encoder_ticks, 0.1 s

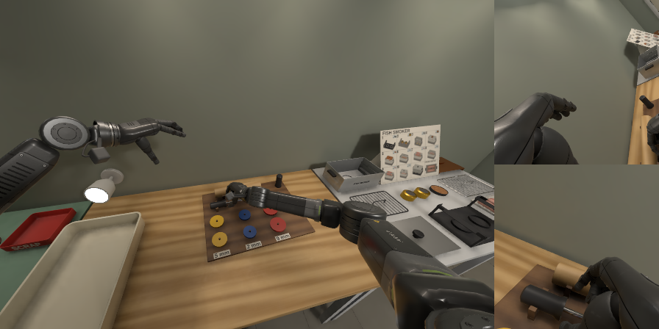R joints 57 33 -78 83 21 -34 80, 604 -75 64, 23 41 -88, 97 1 26, 31, tips 15 15 124, 15 78 125, 6 44 74, -10 40 66, -21 39 59. L joints 79 43 -58 90 99 -46 -25, 581 100 382, 36 -40 -85, -40 76 -52, 96, tips 15 12 123, 21 -106 124, 4 -106 125, -13 -107 122, -28 -104 102. Torso joints 360. Base. Head -15 36. Camera 81 -22 647, 78 -21 -59, -26 -97 0
2691,2420,1165,2993,2284,1665,2958,31,15,15,124,15,78,125,6,44,74,-10,40,66,-21,39,59,2941,2541,1383,3068,3170,1523,1764,96,15,12,123,21,-106,124,4,-106,125,-13,-107,122,-28,-104,102,360,0,0,2048,1878,2458

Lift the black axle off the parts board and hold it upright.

2691,2420,1165,2993,2284,1665,2958,31,15,15,124,15,79,125,7,44,74,-10,40,67,-21,39,59,2879,2498,1355,3050,3232,1718,1596,96,15,12,123,21,-106,124,4,-106,125,-13,-107,122,-28,-104,102,360,0,0,2048,1878,2458
